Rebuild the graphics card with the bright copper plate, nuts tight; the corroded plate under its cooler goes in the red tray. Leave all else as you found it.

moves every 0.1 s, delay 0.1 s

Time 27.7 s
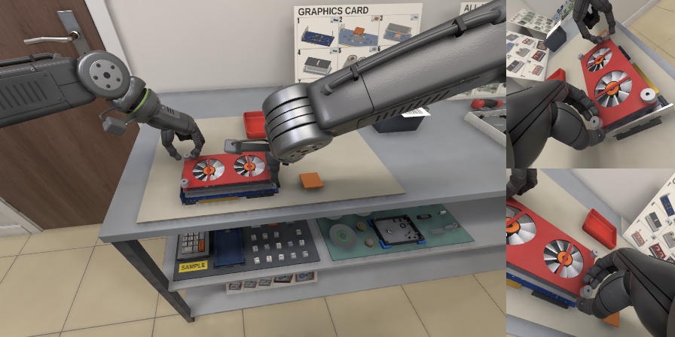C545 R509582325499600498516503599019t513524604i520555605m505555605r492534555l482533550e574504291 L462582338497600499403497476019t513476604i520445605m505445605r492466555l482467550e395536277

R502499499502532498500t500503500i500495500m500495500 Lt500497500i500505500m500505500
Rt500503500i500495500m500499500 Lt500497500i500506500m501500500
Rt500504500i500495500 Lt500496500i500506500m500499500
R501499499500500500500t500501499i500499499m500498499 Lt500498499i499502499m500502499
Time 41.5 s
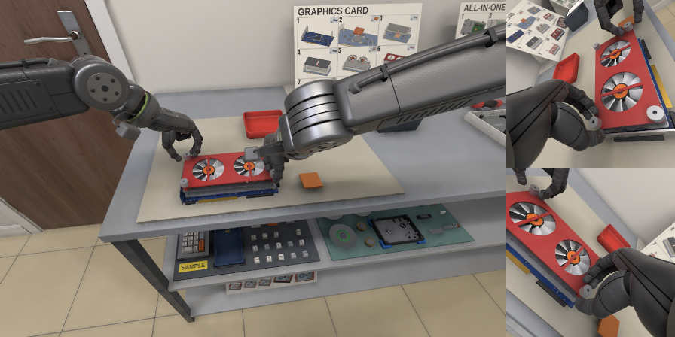C545 R509582325500600497488502599022t513522605i519557605m505557605r492534555l482532550e583510291 L462581338497600499414497450022t513478604i520444605m506443605r492466555l482467550e393532273

R501499499502562498500t500506500i500495500m500495500e417461484 L502499498500564496500t500496500i500505500m500506500
R501498499503540498500t500505500i500495500m500495500 L502499498499541497500t500495500i500501500m500501500
R501498499502520499500t500505500i500495500m500495500 L502499498t500495500i500499500
Rt500501500i500495500m500501500 Lt500495500
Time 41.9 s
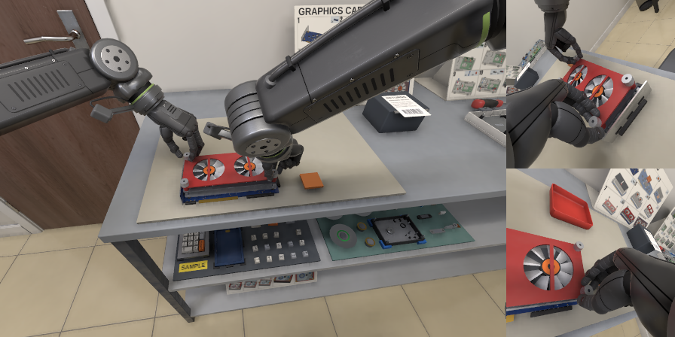C545 R510582325499600499555501584011t513528605i520551605m505552605r492534555l482532550e559497287 L462581338499600500402499518013t513474605i520448605m506448606r492466555l482467550e401541282

Ri500496500 L501499498500501500500
R501500499500499500500t500508497i499497499m500496498 L501499499t500494498i500504499m499504498
R501500499500490500500t501513496i499495498m500493498r500500498l501501498 L501499499500491500500t501490496i499506498m499506497r500500497l500500498
R501500499500476500500t501510497i499497498m500495499 L501499499500476500500t501492497i499505499m500505498
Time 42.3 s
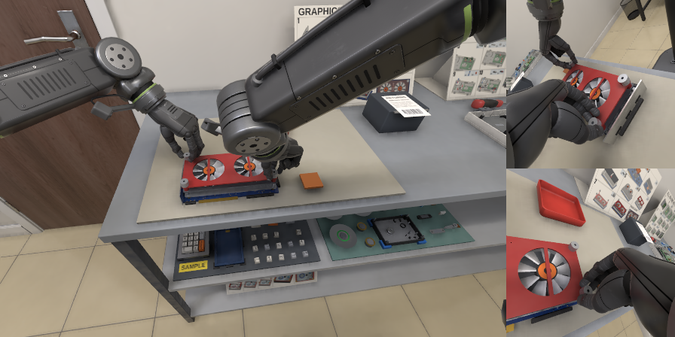C545 R509582325500600500560500580009t513528605i521548606m505552605r492534555l482532550e556496287 L462581337500600500403500524012t513471605i520447605m506447606r492466555l482467550e402541283

R501499499500460500500t501510497i499496498m499495499r500500497 L501499499500459500500l501500498e478489479
R500499498500446500500t501512496m499495498l500500498e560522506 L501499499500446500500t500491497i500503499m500506498r500500498l501500498
R501499498500437500500t501513496i499495499r500500498l500500498e575537509 L501499499501438500500t501490497i500504499r500500498
R501499499500433501500t500514495i499494498m500494497r500500498e580547508 L501498499501434499500t501488496m499508497r500500498l500500498
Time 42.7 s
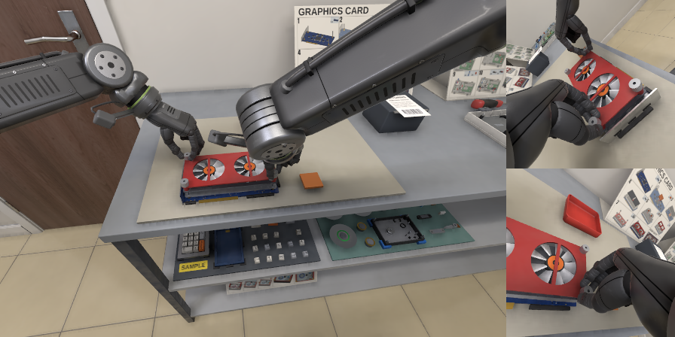C545 R509582325500600499527501596007t513529605i520548605m505551606r492534553l483533548e566498287 L462582338499600499401499487009t513470604i520450605m506448605r492466552l483467548e396538278

R501499500501432501500t500515495m500492497r500500498l500500498e575552503 L501498499501432499500t501487495i499505498r500500498l500500498
R501499500501431501500i498493497r500500498e565553500 L501498499501432498500t501486495r500500498
R501499500501431501500m500492497r500500498l500500498 L500498499501432498500r500500498l500500498e524453493
R501499500501431502500i498495498r500500498 L500498499501431499500r500499498l500499498e529466504
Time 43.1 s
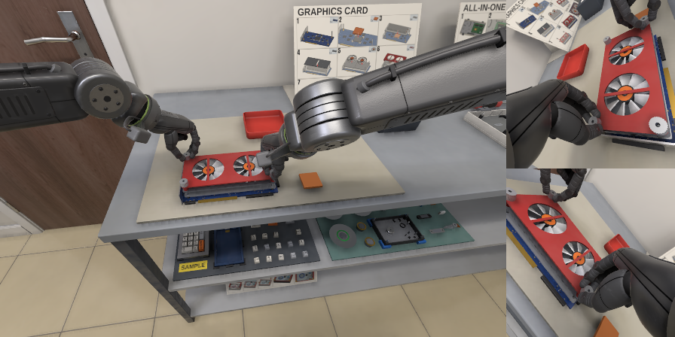C545 R509582325501600498453502588006t513530605i520547605m505551605r492534550l482533545e590513289 L462582338498600499436498423007t513470604i520451604m505449605r492466550l483467545e394524270

R501499501501432502500t500515494r499501498l500501499 L499498499502430499500m500508497
R500499501501432503500 L499498500502430500500t500488496i498506499
R499499501500431503500 L499499500502430501500e556475521
R499499501499430503500 L499499500501430501500t499489496i498508498r499499499l500499499e570470519
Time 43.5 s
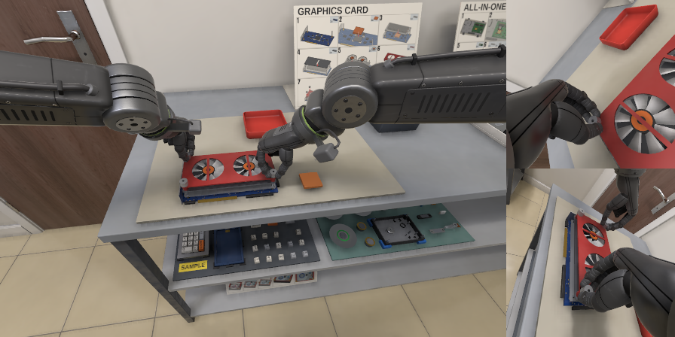C545 R510582325503600500405503531006t514530605i520548605m505550605r492534548l482534544e599527291 L462581337501600498508498400007t514469604i520449605m505448605r492465548l482466544e404513272

R498499500499433502500t497514495i499492497r500501499l500501499e473525530 L498499499501433501500e574472515
R498499500498437502500e466515529 L498499499501438502500e567482513
R497499499498450502500t498507498i499496499m500496499 L498499498501451502500t500493498i499503499m500503499e552491510
R497499499499469501500t501500500i499500500m500499500r500499501l500499501 L498499498501470501500t500499500i500499500m500499500r501501501l500501501
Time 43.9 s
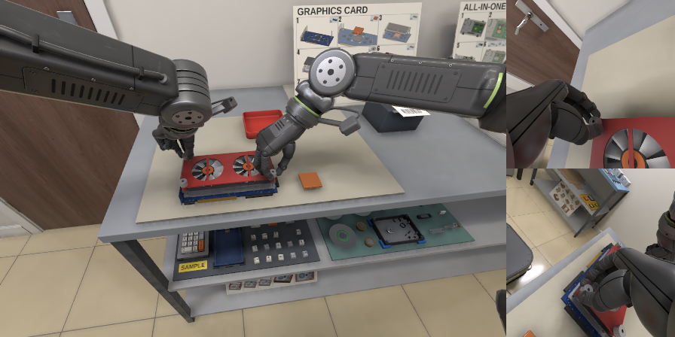C545 R510582325501600501409501458006t515531604i521549605m505551606r491535547l482535543e592536299 L462581338501600499574499433008t513470604i520450605m505450605r491464547l482465543e426505278

Rt501499500i499501500m500501500r500499501l500499501 Lt500500499i500498500m500498500
Rt500499500i499502500m500502500 Lt500500499i500497500m500497500
R498499498499511499500t499498500i500502500m500503500 L499500498500511500500t500501499i500497500m500497500
R498500499499534499500t499498500i500503500m500503500 L500500499499534500500t499501500i500497500m500496500e476497490
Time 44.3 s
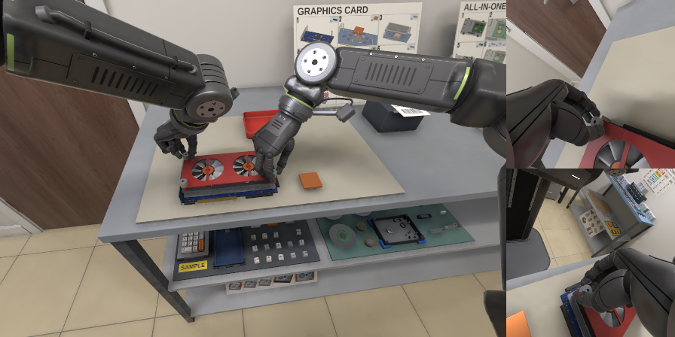C545 R509582325500600501423500436010t516528605i520551606m505552606r492534548l481534544e588537303 L462581338500600501589500454012t514473604i520448605m505448605r492465548l482466544e433504279

R499500498500555500500t498494500i500506500m500505500r500500502l500500501e530486475 L500499499499555500500t499505500i500496500m500496500r500500502l500500501
R499499498500567500500t497494499m500503499r500500505 L500499498500567499500t498505500r500502503l500501503e433516485
R499498498500571501500t498496500i500503500m501503500l501499505 L500499497500572499500r499501505e421531486
R498498499500570502500m501502500l501499504 L499500498501571499500t499501500l501501505
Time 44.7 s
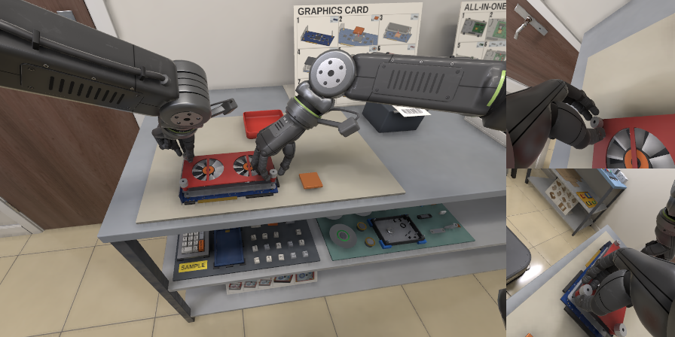C545 R509582325502600500402502479019t515523605i520556606m505556605r492534550l481534544e595533296 L462581338500600499558499418020t513477604i520444605m505444605r492466550l482467545e422504275

R498498501501568502500t499500500r500500502l500500503 L498500500501570499500
R499499502501567502500i498503500r500500502l500500501e490465487 L499500501501569499500r500500502l500499502
R499500502501568502500l500500501e482476499 L499500502501569499500r500500502l500500501e455546491
R499498499502571501500m500499500l501499502 L500498500502570498500l500500501
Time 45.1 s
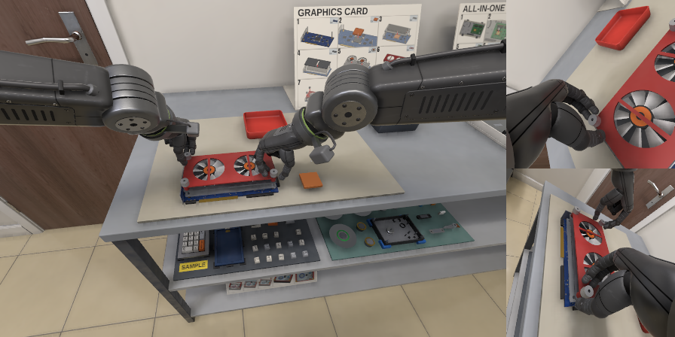C545 R510582325502600499416502554022t513522605i520555605m506558605r492534554l482534548e597520289 L462582338499600497483497401022t512478604i520443605m505443605r492466554l482467549e402515271

R499498500502573501500r500500501l500500501 L499497500502572497500
R499498500503574500500m499499501l500500501e437463512 L498498500501574497500
R500498500502574499500t500503500i500497500m499497500e419452502 L500498499501575497500t500497500i501503499m500503500
R501498499502575498500t500505500i500496500m500496500e407447491 L502498496500576497500t500495500i502503499m500505500
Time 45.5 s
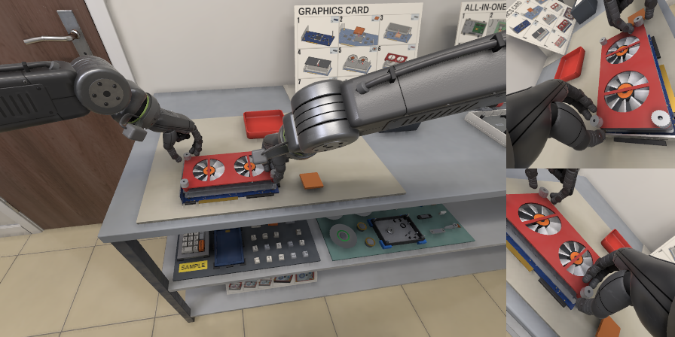C545 R509582324499600497479502598022t513522605i520557605m506557605r492534555l482533550e586511291 L462582338497600498419497442025t512478604i518437606m505443605r492466555l482467550e393531272

R502498498502570498500m500496500e410457485 L503499493500572496500i503502499m500505500e531525535
R502498497502550498500i500497501m500496501 L504500491499552497500t500496500i505499500m500505500e527513526
Rt500500499i500498501m500496500 L503500491499530498500t500496500m500505500e518505516
Ri500496500m500495500 Lm500505500e510499508
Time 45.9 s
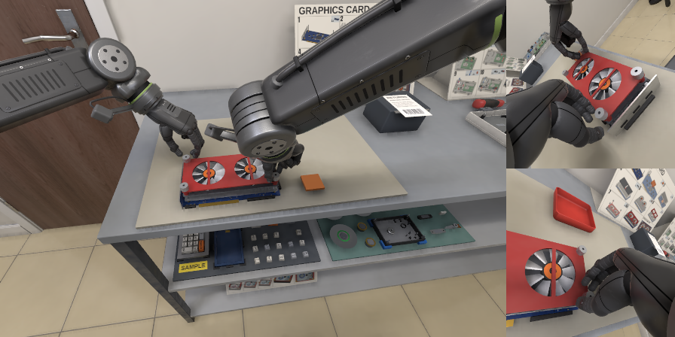C545 R510582324499600499552501586014t513525605i520552605m505552605r492534555l482533550e560497287 L462582337499600500401499513018t513473604i517438605m505448605r492466555l482467550e400540281

Rt500499500i500494500m500499500 Lt500496500m500505500
Ri500495500 Lt500496500m500506500
R500500499500496500500t500499500i500495500 L500499500500496500500t500496500m500506500
R500500499501482500500t500502499i500499499m500498499 L500499499500482500500t500496500
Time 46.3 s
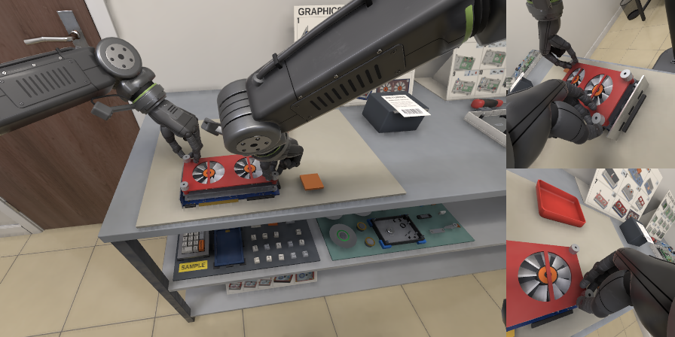C545 R509582325500600500560501580011t513524604i520546606m505550606r492534555l482533550e556496287 L462581337500600500403500524012t513469605i520435606m505454606r492466555l482467550e402540283

R501500499501466500500t500508498i499497499m500495498r500500499l501500499 L500499499500466500500t500498499i500502500m500501499
R501500498500451500500t501514497i499496498m500492497r500500497l501500498e551515503 L501499499500451500500t501493497i500505499m500502498r500500499l500499499
R501499498500440500500t501515496i499494498m500492497e569529507 L501499499500440500500t502488495i499508499m500504497r500500497l501500498
R501499499500434500500l500500498e578541507 L502499499501435500500t502487495m500505497l501500498
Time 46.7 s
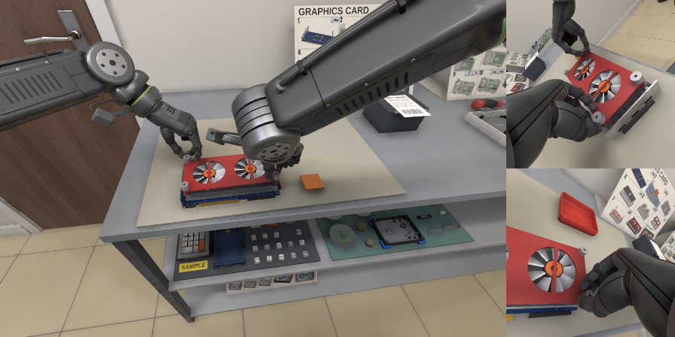C545 R509582325500600500533500594006t514526604i519543604m505548605r492534554l482533549e565497287 L462582338499600499400499494007t512467604i520437605m505458605r492466555l482467550e397538279

R502499500501432501500t498513496i499497499m499492497r500500498l500500498e579553505 L503498498501433499500t502488495i500505499m499505497l501500498
R503499500501431501500r500500498 L504498498502432498500t502488495i500503499m499505497r500500498l501500498e510449481
R504499500501431501500t497513496i499498499r500500498l501500498 L504498497502432498500m499505498r500500498l500500498e521452490
R504499501501431502500t496511496i500498499m500493497r500500498 L504497498502432499500r500500498l500500498
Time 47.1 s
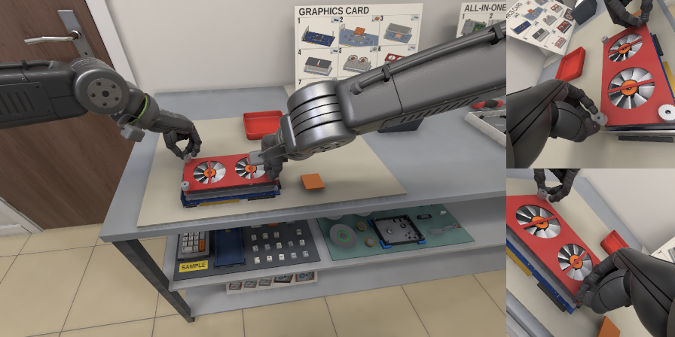C545 R509582324501600498460502592000t518531603i519539603m505545605r492534552l482533547e588511289 L462582338498600498431498428000t511464603i519444604m505459604r492466552l483467547e395525270

R504499502501431502500i499496499r500500498l500500498 L504497499502431499500t503494498i500498501m500503499r500500498l500500498
R504499503501431503500r500500498 L504497500502430500500t503501500i501495501m500501500r500500498
R504499503500431503500t493509496r500501498l500500498 L505498501502430501500t504502502i501501502m501500501r500500505l500500504e556473520
R504499503500431503500t492509497i499493498m499495498l500501499 L505498501502430502500i501503501l500500505e562478522
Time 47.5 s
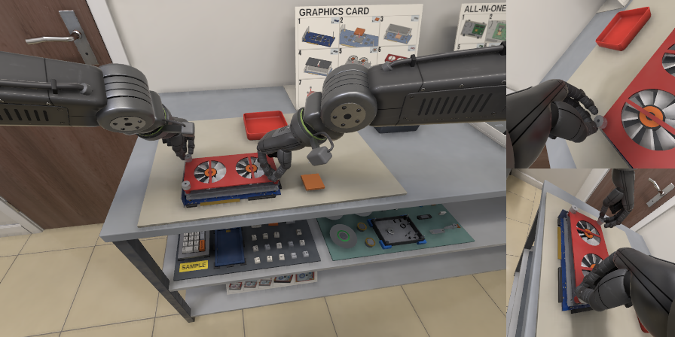C545 R509582324503600499408503538000t523534603i519542605m506543604r492534549l482533545e599524291 L462582338501600498500498400001t509464602i519442605m504457605r492467550l482467545e405512271

R503499504499431504500l500501499 L505499501501432502500e570478520
R503500504499435503500r500501499 L505499501501436502500t507498500i500507499m500501499e566485518
R502500503498443503500t492506498e468513526 L504499501501444502500t509506500m499493499e559490514
R501501503499462502500t491501499i498497498m500499498r500500501l500500501 L504499502501462502500t511513500i500499500m500487500e541496509
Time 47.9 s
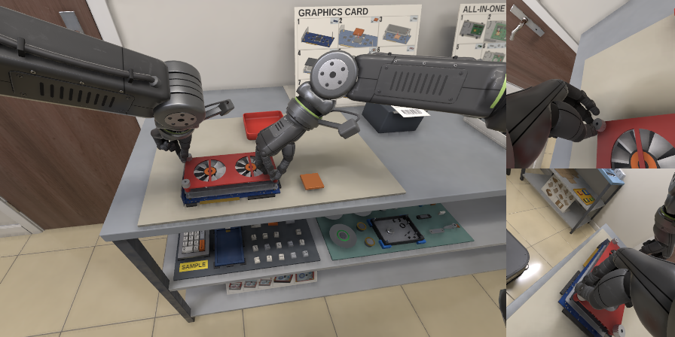C545 R510581325502600501406502465000t524537602i521544606m505544605r492535548l482534544e594535300 L462582338502600499569498428003t504467604i520446606m505456606r492467555l482467550e424506278

Rt490491502i499506499m500507500r500499503l500499503 Lt513515500i500495500m500487500e524498505
Rt489485503i499512500m500512501r500499507l500499506 Lt514511500m500492500
R500501503t488483504i500511499m500511501 Lt504503500m500498499
Rt489484502i500510498m500508500 Lt498498500
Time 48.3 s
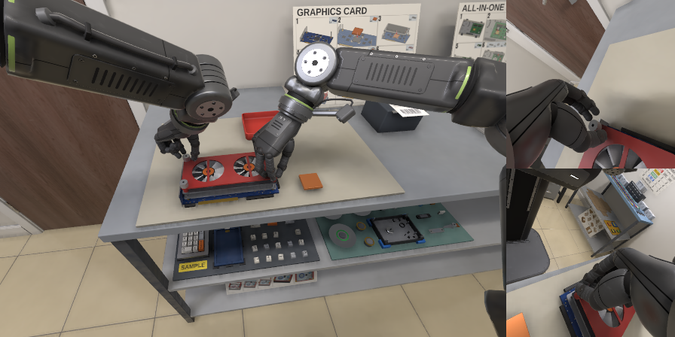C545 R509582325500600500423500437004t523533602i521549606m505551605r492534551l482533546e588536303 L462581338500600501588500453025t516481604i520445605m505444606r492467555l482467550e433504280

Rt495494500i499505498m500503500 Lt495496500
Rt499500500i499502500r500500501
Ri499499501m500499500
Ri500498501
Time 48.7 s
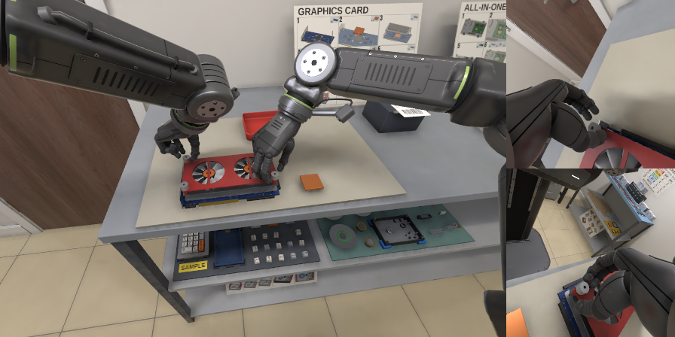C545 R509582325500600500423500436026t512520604i520559605m505558605r492534555l482533549e588536302 L462581338500600500589500454023t513479604i520444605m505444605r492467555l482467550e434504279

R499500499500505500500 L499500499500506500500
R499500499500524500500 L499500499500525500500
R500499499500546500500e527490479 L499499499500546500500e464497486
R500499499500563500500 L500499498499562499500e443508484
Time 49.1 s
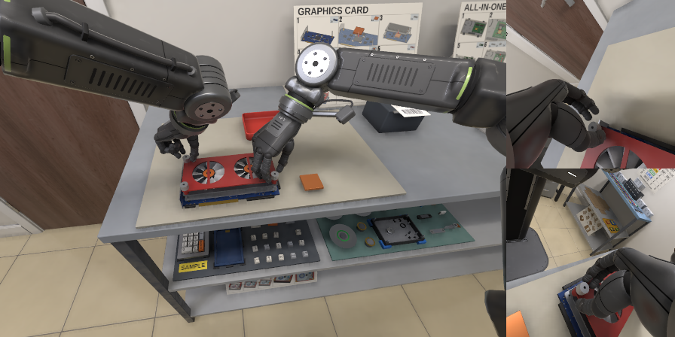C545 R509582325500600500418500442022t512522605i520557606m505557605r492534555l482533549e589536301 L462581338500600500585500447022t513479604i520444605m505444605r492467555l482467550e432504278

R500498498500570501500 L500499497500570499500t500499501e425527486
R498498498500570501500 L499499498500571499500
R498498498500569502500 L498500499501570499500
R498499498501566502500e490455480 L498499500502568499500
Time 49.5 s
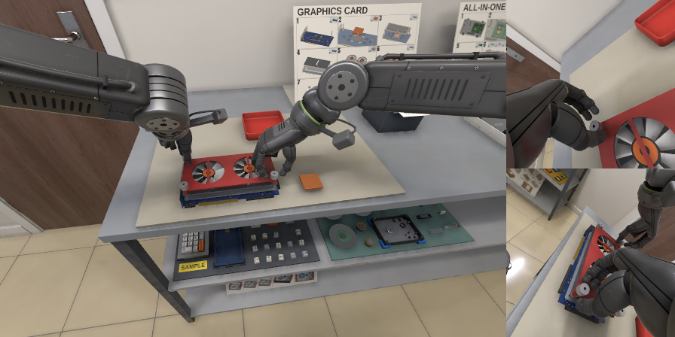C545 R510582325502600500401502512022t512522605i520556605m505557605r492534555l482533549e598528292 L463582338500600498529498404022t513479605i520444605m505444605r492467555l482467550e412509274

R499499498501565502500e485469492 L498499499502567499500
R499498498501567501500 L499498500502567499500e462549496
R499498500502570501500 L498499501501570498500
R499498501503573500500 L498499502501572498500
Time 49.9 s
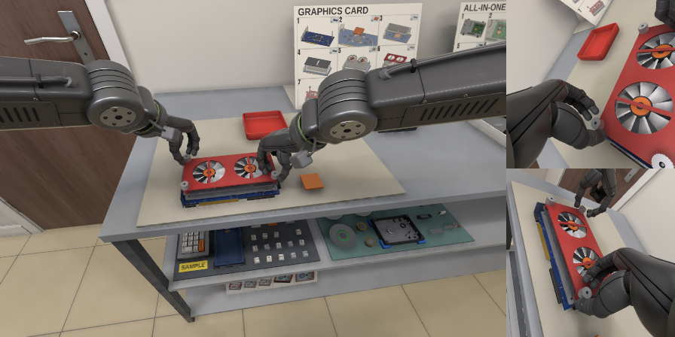C545 R510582324501600498435503576022t512522605i520557605m505557605r492534555l482533549e594516288 L463581337498600498455498411022t513478605i520444605m505444605r492467555l482467550e396520270

R499498501503574500500t501501500i500499500e431463510 L498499501501574497500t500498499
R500499500502574499500t501506500i500495500m500495500e417456500 L499499500500575497500t500494499i500504500m500505500
R501499500502574498500e408455489 L501499499500575497500
R501498499502561498500t500506500i500494500m500495500e423467487 L502498498500561496500i500505500m500505500e531516531
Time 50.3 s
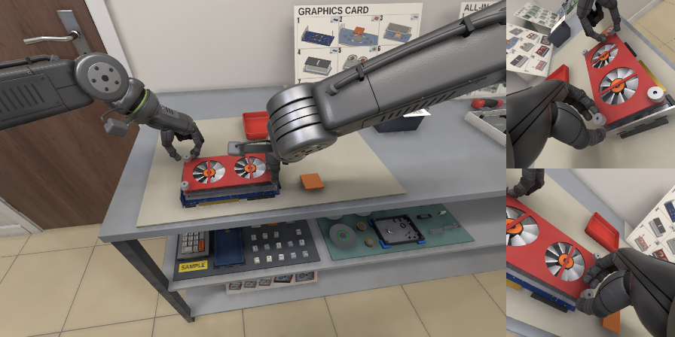C545 R509582325499600498510502599020t513523605i520555605m505556605r492534555l482533549e575504290 L462581338497600499405497470019t513476604i520444605m505444605r492467555l482467550e394537276

R501498499502538498500t500501500i500495500m500495500 L502499498499538497500t499497500i499500500m500505500
Rt500500499i500495500m500495500 Lm500505500
Ri500494500m500495500 Lt500497500m500505500
Ri500494500m500500499 L501499499500501500500t500497500m500505500
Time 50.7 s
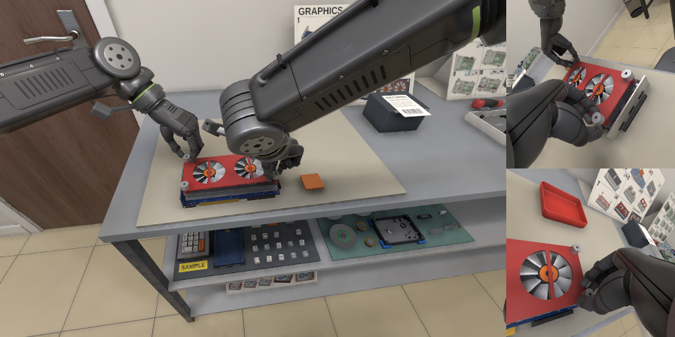C545 R509581325500600500558500581011t513526605i520548606m505550606r492534555l482533549e557496287 L462581337500600500403500523011t513471604i520444606m505451605r492467555l482467550e401540283

Rt500502500i500496500m500498499 Lt500497501m500505500
R500499499500490500500t500508499i499498499m500495498r500500499 L500499499500490500500t500497501m500504500e495495495
R500500499500474500500t501513496i498497497m500492497r500500497l501500498 L500499499500475500500t500496500
R501499499500458500500t501515495i498496497m499491496 L500499499500458500500t500495500i500502500
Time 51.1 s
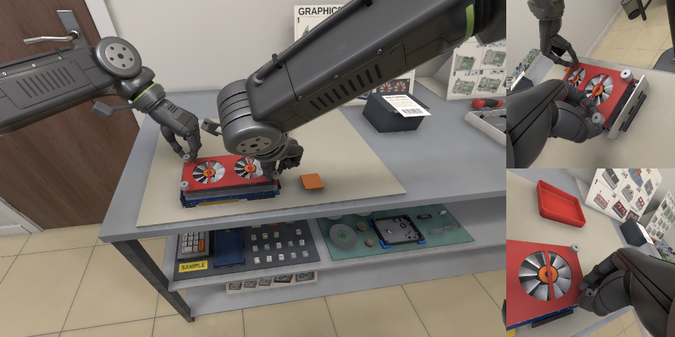C545 R509581325500600500558500582007t513526605i520543606m505550606r492534555l482533549e557496287 L462581338500600500402500522006t512469605i520444606m505457605r492467555l482467550e401540283

R501500498500444500500t500510497i500499499m499494497e563523507 L501499499501445500500t501494498i500505499m500502499
R501499499500437500500t498510497m499493497r500500498l500500498e576537509 L501499499501437500500t502489496i500507498m500504497r500500498l500500498
R501499499500433501500t497510497i500499500r500500498e581550509 L502499499501433499500t502485493i499509497m499507496
R502499500501431501500t497512496i499498499m500492497r500500498l500500498 L503498498501432498500r500500497l501500498e502453477
